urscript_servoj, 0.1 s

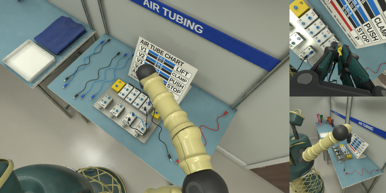R joints 150 38 38 110 119 62 28, 717 -219 282, 25 0 -97, 34 -94 9, 13. Torso joints 580. Base. Camera 255 -377 1191, 40 17 -90, 38 -93 0
servoj([2.6163, 0.6570, 0.6550, 1.9238, 2.0771, 1.0844, 0.4919])
rq_move(226)
set_torso([0.580])
set_base([0.000, 0.000, 0.0000])

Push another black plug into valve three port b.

servoj([2.5158, 0.5490, 0.7293, 1.8360, 2.2223, 1.2479, 0.3482])
rq_move(255)
set_base([0.000, 0.000, 0.0001])
